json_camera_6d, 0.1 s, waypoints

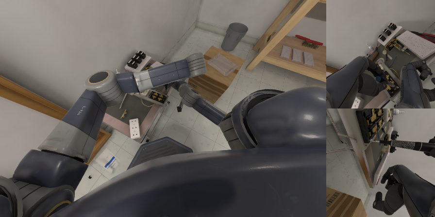R 114 -165 704, 43 -36 83, -85 -48 23, 13, tips 18 27 106, 18 67 108, 7 44 74, -10 40 66, -21 39 59. L 20 -130 586, -4 43 90, 78 58 -24, 5, tips 15 -36 124, 24 -55 125, 6 -58 125, -10 -43 56, -22 -42 51. Camera 1083, 0 -44 -90
{"right": {"position": [0.114, -0.165, 0.704], "rotation": [-0.315, 0.801, 0.510, -0.847, -0.479, 0.231], "gripper": 0.013, "thumb": [0.018, 0.027, 0.106], "index": [0.018, 0.067, 0.108], "middle": [0.007, 0.044, 0.074], "ring": [-0.010, 0.040, 0.066], "little": [-0.021, 0.039, 0.059]}, "left": {"position": [0.020, -0.130, 0.586], "rotation": [0.624, -0.693, 0.361, 0.780, 0.577, -0.242], "gripper": 0.005, "thumb": [0.015, -0.036, 0.124], "index": [0.024, -0.055, 0.125], "middle": [0.006, -0.058, 0.125], "ring": [-0.010, -0.043, 0.056], "little": [-0.022, -0.042, 0.051]}}

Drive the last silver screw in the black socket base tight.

{"right": {"position": [0.113, -0.165, 0.703], "rotation": [-0.321, 0.798, 0.511, -0.838, -0.490, 0.238], "gripper": 0.014, "thumb": [0.018, 0.027, 0.106], "index": [0.018, 0.067, 0.108], "middle": [0.007, 0.044, 0.074], "ring": [-0.010, 0.041, 0.066], "little": [-0.022, 0.040, 0.058]}, "left": {"position": [0.019, -0.129, 0.587], "rotation": [0.899, -0.384, 0.211, 0.437, 0.823, -0.362], "gripper": 0.000, "thumb": [0.016, -0.048, 0.120], "index": [0.022, -0.050, 0.124], "middle": [0.006, -0.050, 0.122], "ring": [-0.010, -0.042, 0.056], "little": [-0.021, -0.041, 0.051]}}
